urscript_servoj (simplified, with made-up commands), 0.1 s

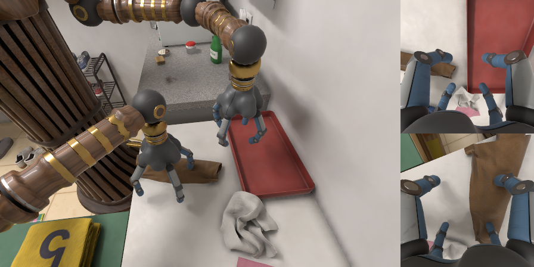R joints 47 80 -95 118 76 -97 17, 594 -196 863, 2 -12 -99, 59 80 -9, 165, tips 0 -92 179, 93 0 179, 0 92 179, -92 0 179. L joints 15 89 -86 73 87 -94 -52, 781 -9 959, 0 0 -100, 34 94 0, 100, tips 0 60 179, 59 0 179, 0 -59 179, -60 0 179. Torso joints 251. Base. Camera 834 -444 1419, -26 62 -74, 94 33 -5
right: servoj([0.8284, 1.4041, -1.6526, 2.0565, 1.3224, -1.6843, 0.2901])
right: rq_move(40)
right: set_thumb([0.000, -0.092, 0.179])
right: set_index([0.093, 0.000, 0.179])
right: set_middle([0.000, 0.092, 0.179])
right: set_ring([-0.092, 0.000, 0.179])
left: servoj([0.2676, 1.5485, -1.4998, 1.2825, 1.5254, -1.6335, -0.9086])
left: rq_move(125)
left: set_thumb([0.000, 0.060, 0.179])
left: set_index([0.059, 0.000, 0.179])
left: set_middle([0.000, -0.059, 0.179])
left: set_ring([-0.060, 0.000, 0.179])
set_torso([0.251])
set_base([0.000, 0.000, 0.0000])

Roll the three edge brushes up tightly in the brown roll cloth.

right: servoj([0.8123, 1.4032, -1.6575, 2.0592, 1.3130, -1.6904, 0.3090])
left: set_middle([0.000, -0.060, 0.179])
set_base([0.000, 0.000, 0.0003])
